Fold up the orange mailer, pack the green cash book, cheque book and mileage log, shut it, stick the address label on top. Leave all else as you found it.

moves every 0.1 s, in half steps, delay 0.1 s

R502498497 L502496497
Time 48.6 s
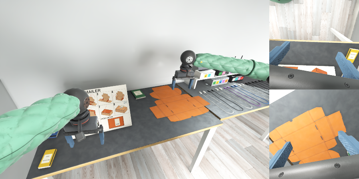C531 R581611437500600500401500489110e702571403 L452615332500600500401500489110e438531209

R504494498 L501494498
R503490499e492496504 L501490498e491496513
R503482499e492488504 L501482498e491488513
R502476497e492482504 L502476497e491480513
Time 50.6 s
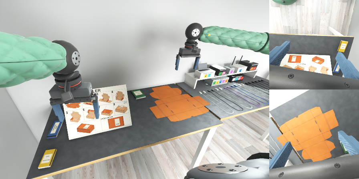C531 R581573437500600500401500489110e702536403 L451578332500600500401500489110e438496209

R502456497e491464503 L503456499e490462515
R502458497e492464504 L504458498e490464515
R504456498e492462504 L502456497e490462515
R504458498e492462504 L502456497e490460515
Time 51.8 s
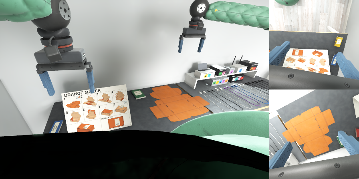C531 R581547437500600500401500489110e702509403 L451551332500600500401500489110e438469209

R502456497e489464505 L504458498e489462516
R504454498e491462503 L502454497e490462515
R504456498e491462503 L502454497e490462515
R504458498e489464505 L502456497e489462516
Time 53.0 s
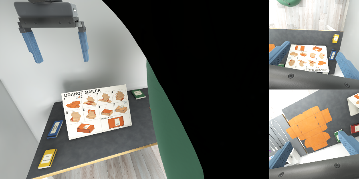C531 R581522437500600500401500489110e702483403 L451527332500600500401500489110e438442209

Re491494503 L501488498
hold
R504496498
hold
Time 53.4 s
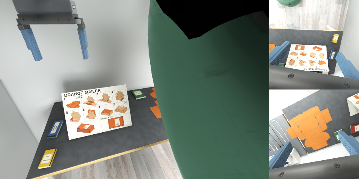C531 R581520437500600500401500489110e702481403 L451525332500600500401500489110e438440209

hold
hold
B502500498
B507500493
B514501487
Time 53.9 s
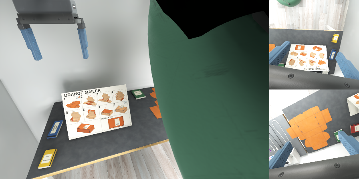C531 R582520437500600500401500489110e703480403 L451525332500600500401500489110e438440209

B520501481
B526501476
B531501472
B535502468
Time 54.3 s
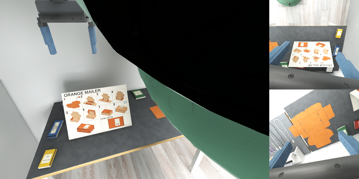C531 R590520446500600500400500494110e709481405 L455525348500600500400500494110e434440228

R504494493 L504494493 B536502466
B536501466
B534501467
B532501469
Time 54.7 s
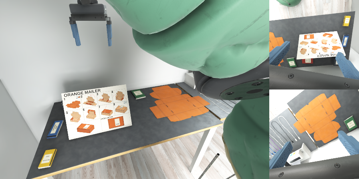C531 R604521460500600499400500503110e721481409 L461525374500600500400500503110e431440257

B528501474
B523501479
B516501485
B510501490
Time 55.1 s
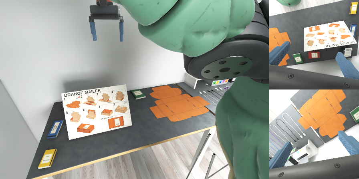C531 R622520472500600499401500512110e732480411 L471525400500600500401500511110e430440282

hold
hold
hold
hold
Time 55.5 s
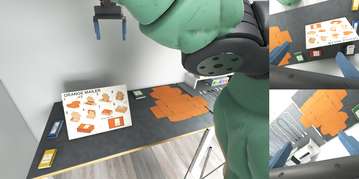C531 R624520473500600500401500513110e734480411 L473525404500600500401500513110e430440287

hold
hold
hold
hold
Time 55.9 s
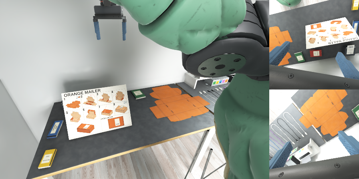C531 R625520474500600500401500514110e734481411 L473525404500600500401500513110e430440288

hold
R503496493 L503496493
R500498496
R495500496499502504500
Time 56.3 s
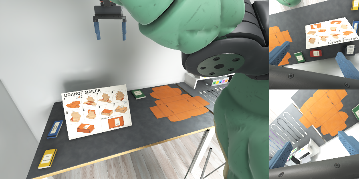C531 R625520474500600500401500513110e734480411 L473525404500600500401500513110e430440288

R489504494497504507500
R485506490496504511500e493514508
R476508485493506514500e493508506
R467508479490510520500e493514508
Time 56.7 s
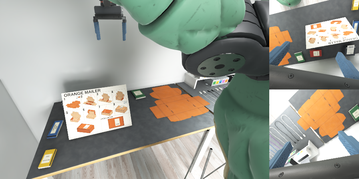C531 R622521473495600498401496516110e734482411 L473525404500600500401500513110e430440288

R458508476489512524500e495522509
R452506474486514527500e494528511 L501496496
R447504472482516530500e494530511
R441502469477520532500e494532511
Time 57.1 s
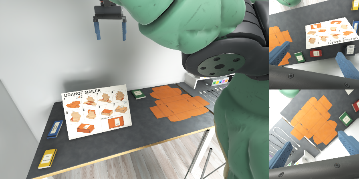C531 R615523469482598492404484523110e734485412 L473525404500600500401500513110e430440288

R437496468474524535500e497532507
R435488467471526538500e497534507
R433480467466528539500e500538506
R433472468461532541500e497544509
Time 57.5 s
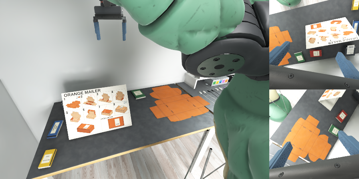C531 R599523463453586479417466545110e735491412 L473525404500600500401500513110e430440288

R433464473457534541500e500546506
R436458478450536541500e497550507
R440452488444538541500e500550504
R449444500438540541500e498552506
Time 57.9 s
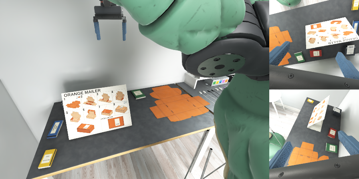C531 R585517457425560471443465574110e736499413 L473525404500600500401500513110e430440288

R458442510431542541500e500554504 Le493496523
R466440522426542538500e501556503
R478448537420544536500e499560502 Le496508518
R488452549416542537500e497560501
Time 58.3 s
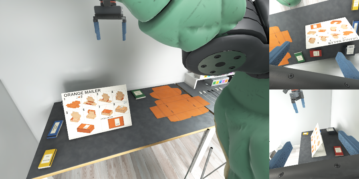C531 R575505460405522477476497597110e737508413 L473525404500600500401500513110e430440288

R500464562409542537500e498558499
R510482570408540534500e496562499
R518496577405540533500e497562497
R527522583401540531500e498564495
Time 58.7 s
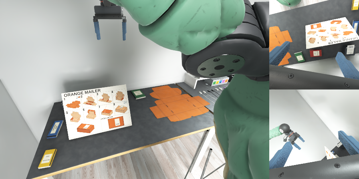C531 R574498473401491504498555583110e739518411 L473525404500600500401500513110e430440288

R534542581401538529500
R539562572400536527500
R543584563398536526500
R546604554397536525500e497556490
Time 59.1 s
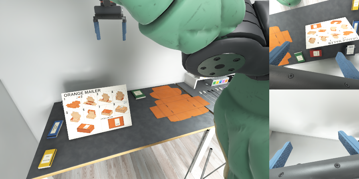C531 R580507491410487541497597524110e740529409 L473525404500600500401500513110e430440288

R549618542400536522500e498558489
R552626528406536516500e498550489
R556632515408536513500e498542489
R560630505416538509500e500538487
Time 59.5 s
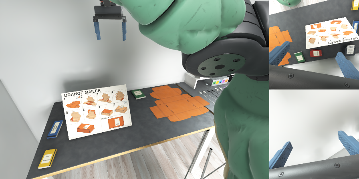C531 R588528500422509562481591462110e741541406 L473525404500600500401500513110e430440288

R566628499421540505500e500536487
R573618493427540501500e502530488
R581612490432540498500e502528488
R585606485438540494500e502528488
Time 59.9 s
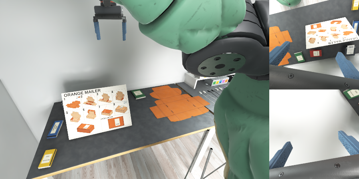C531 R603560501441549564457548424110e743549402 L473525404500600500401500513110e430440288

R586596481443538492500e500526489
R584586474448538491500e500524489
R580576468452536491500e500522489
R576570462455534490500e500524489
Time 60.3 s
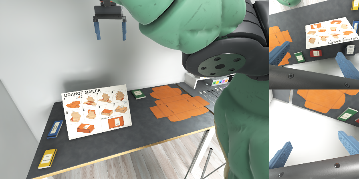C531 R621581498461577551436517425110e745554398 L473525404500600500401500513110e430440288

R570558462459532489500e498520493
R567552459462530488500e498518493
R563544457464526489500e499518491
R557538457467524490500e496516494
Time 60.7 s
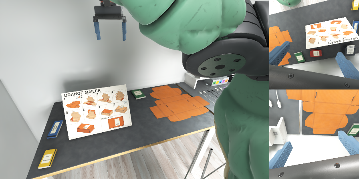C531 R636595490478592531420501440110e747559394 L473525404500600500401500513110e430440288

R551534459470522489500e496518494
R546526464474520490500e494514498
R538518467478516492500e496510499
R533516468480514490500e496508500
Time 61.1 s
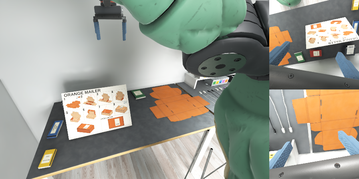C531 R647603482488598513411495455110e748562391 L473525404500600500401500513110e430440288

R528512472484512492500e494508500
R523508479487508495500e494508500
R519504484491506496500e493506502
R513502488493504497500
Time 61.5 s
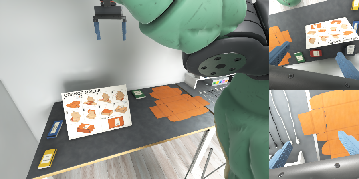C531 R653606476494600501407495463110e748563390 L473525404500600500401500513110e430440288

hold
hold
hold
hold
hold
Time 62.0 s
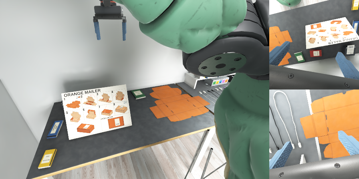C531 R654607475495600498406495465110e748564390 L473525404500600500401500513110e430440288

R504496495
R504494495
hold
hold
hold
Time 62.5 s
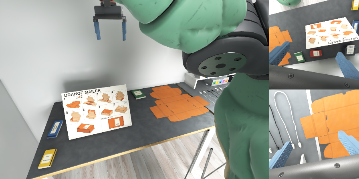C531 R654606475495600498406495465110e749563390 L473525404500600500401500513110e430440288

Le486518516
Le472542517
Le463560518
Le461564519
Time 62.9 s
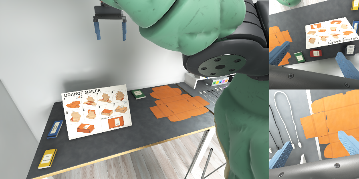C531 R654606475495600498406495465110e749564390 L473525404500600500401500513110e428444288

Le460568521
Le463566525
Le465566525
Le469564527
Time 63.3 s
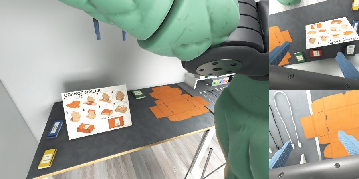C531 R654606475495600498406495465110e749563390 L473525404500600500401500513110e421457289

Le471564527
Le472564528
Le474564529
Le479556528
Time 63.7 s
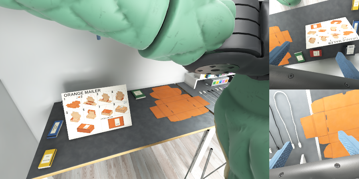C531 R654606475495600498406495465110e749563390 L473525404500600500401500513110e416469291

Le481554529
Le481556529
Le484552532
Le485548529
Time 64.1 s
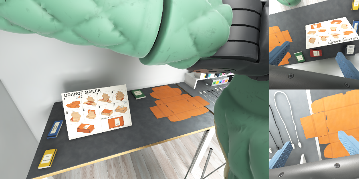C531 R654606475495600498406495465110e749564390 L473525404500600500401500513110e412481293

Le486550531
Le489544530
Le491540531
Le489544528
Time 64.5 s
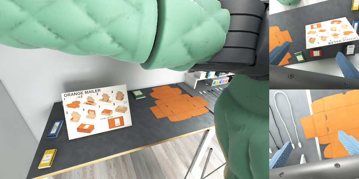C531 R654606475495600498406495465110e749563390 L473525404500600500401500513110e410490296

Le493540531
hold
hold
hold
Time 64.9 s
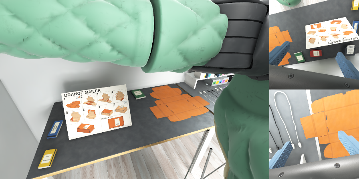C531 R654606475495600498406495465110e749563390 L473525404500600500401500513110e409497298

L522532515500496500486e496510545
L542568535500492500500e491514569
L551584547500492500500e491516582
L553584547501492498500
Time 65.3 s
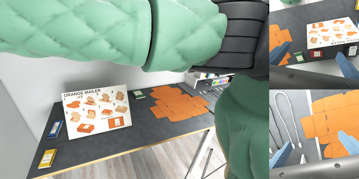C531 R655606475495600498406495465110e749563389 L478535409500600500400500510110e408498305

L552582545503492499500
L550582542503490499500
L551580540503490499500
L551580540501492498500
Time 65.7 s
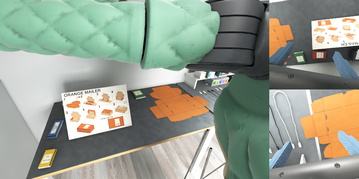C531 R654606475495600498406495465110e749563390 L488551419501600500400501504096e407501320

L550580542500492500500
L550580544502492501500
L551582547503490499500
L550582544501490498500
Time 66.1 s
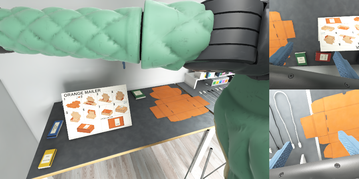C531 R654606475495600498406495465110e749563389 L499572430501600500400501497096e409508338

L552582545501490498500
R503504499500500500486 L550580544502492501500
R505542510 L550578544502492501500e530550586
R505582521 L550578544501490498500e534554581
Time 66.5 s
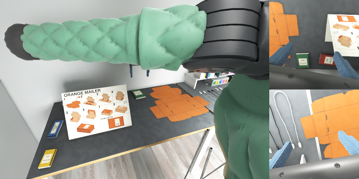C531 R654608475495600498406495465104e749564389 L510590440502600500401502490096e413519356

R505604526502502501500 L550580549503490499500e538558580
R505606527 L551582547503490499500e542558577
R507604528 L550580549503490499500
R507604528 L549582546500490500500
